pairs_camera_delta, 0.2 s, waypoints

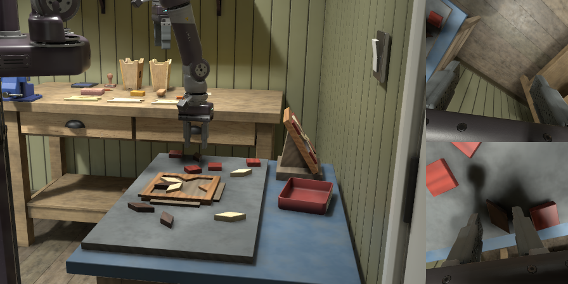R -50 5 1529, -1 96 27, -97 -7 21, 41. L -168 -324 1697, -2 96 27, -32 -26 91, 94. Base. Camera 488, 1 -96 -27

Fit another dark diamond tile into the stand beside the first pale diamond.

R: position x=+4 y=+0 z=+29 rotation rx=+0.7 ry=+0.5 rz=+0.2 | L: position x=+0 y=+0 z=+0 rotation rx=-0.2 ry=+0.1 rz=-0.2 | base forward=+0 left=+0 turn_left=+0.0
